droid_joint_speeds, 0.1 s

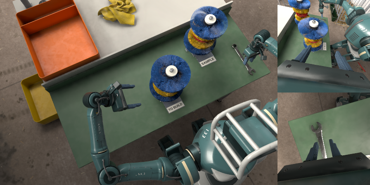R joints 112 79 -116 92 -82 98 -166, 372 -482 57, -24 2 -97, 3 100 2, 36. L joints 132 66 -109 85 -22 94 -67, 406 267 341, -12 -81 -58, -99 14 0, 79. Torso joints 247. Base. Camera 152 371 1279, 26 -13 -96, -44 -90 0

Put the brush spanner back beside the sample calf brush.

[0.24, -0.14, 0.29, 0.25, 0.17, 0.48, 0.45, 0.67, 0.00, 0.00, 0.00, 0.00, 0.00, 0.00, 0.00, 0.28, 0.000, 0.000, 0.000, 0.00]
